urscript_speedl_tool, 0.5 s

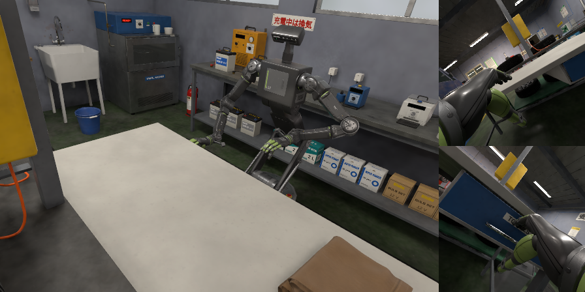R -103 861 1477, -55 62 -56, -43 -79 -44, 96, tips 15 -12 123, 21 106 124, 4 108 125, -13 107 121, -28 104 102. L 315 728 1300, -59 70 -42, 49 71 50, 96, tips 15 12 123, 21 -104 125, 4 -106 125, -12 -107 122, -28 -104 102. Base. Camera 1549, 4 47 88, 100 -8 0

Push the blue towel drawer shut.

speedl(in_tool([0.000, -0.025, -0.031, 0.02, 0.01, -0.01]), a=5) # right
rq_move(0) # right
set_thumb([0.000, 0.000, 0.000]) # right
set_index([0.000, 0.000, 0.000]) # right
set_middle([-0.001, -0.002, -0.001]) # right
set_ring([0.000, 0.000, 0.000]) # right
set_little([0.000, 0.000, 0.000]) # right
speedl(in_tool([-0.001, -0.001, 0.002, 0.00, 0.00, 0.00]), a=5) # left
rq_move(0) # left
set_thumb([0.000, 0.000, 0.000]) # left
set_index([0.000, 0.000, 0.000]) # left
set_middle([0.000, 0.000, 0.000]) # left
set_ring([0.000, 0.000, 0.000]) # left
set_little([0.000, 0.000, 0.000]) # left
set_base([0.000, 0.000, 0.000])
